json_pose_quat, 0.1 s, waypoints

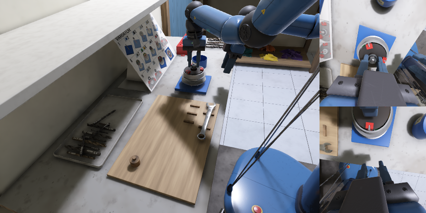R 385 -126 93, 22 13 -97, 51 -86 0, 36. L 518 -72 113, 0 0 -100, -95 -32 0, 27. Base. Camera 164 693 544, 47 -62 -62, -84 -54 -9
{"right": {"position": [0.385, -0.126, 0.093], "rotation": [0.035, -0.956, -0.262, -0.125], "gripper": 0.036}, "left": {"position": [0.518, -0.072, 0.113], "rotation": [0.001, -0.814, 0.581, 0.000], "gripper": 0.027}, "base": [0.000, 0.000, 0.000]}

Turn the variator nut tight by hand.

{"left": {"rotation": [0.001, -0.888, 0.460, 0.000]}}
